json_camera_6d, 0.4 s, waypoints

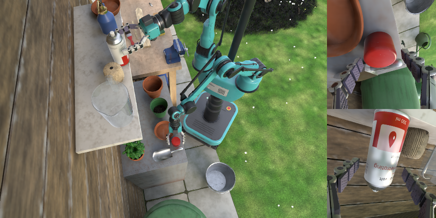R -173 -260 807, -87 49 -7, 47 78 -42, 94. L 87 232 1426, 8 81 58, 100 -6 -5, 86. Camera 1422, -6 -45 -89
{"right": {"position": [-0.173, -0.260, 0.807], "rotation": [0.151, 0.397, 0.905, 0.472, 0.775, -0.419], "gripper": 0.094}, "left": {"position": [0.087, 0.232, 1.426], "rotation": [0.002, -0.582, 0.813, 0.997, -0.062, -0.047], "gripper": 0.086}}

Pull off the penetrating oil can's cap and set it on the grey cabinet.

{"right": {"position": [-0.139, -0.272, 0.811], "rotation": [0.152, 0.397, 0.905, 0.472, 0.775, -0.419], "gripper": 0.093}, "left": {"position": [0.089, 0.196, 1.364], "rotation": [0.002, -0.581, 0.814, 0.997, -0.061, -0.045], "gripper": 0.086}}
